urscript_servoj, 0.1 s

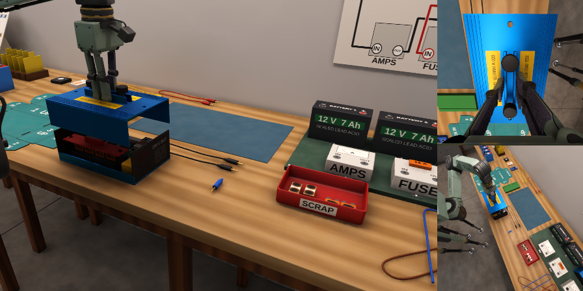R joints -70 112 55 122 51 104 25, 537 -6 979, 0 0 -100, -100 0 0, 22. Torso joints 542. Base. Camera 9 -541 1209, 80 39 -45, 45 -89 3
servoj([-1.2132, 1.9605, 0.9608, 2.1372, 0.8965, 1.8151, 0.4366])
rq_move(209)
set_torso([0.542])
set_base([0.000, 0.000, 0.0000])

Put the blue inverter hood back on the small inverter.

servoj([-1.2172, 1.9511, 0.9681, 2.1528, 0.9058, 1.8064, 0.4333])
rq_move(255)
set_base([0.000, 0.000, 0.0001])
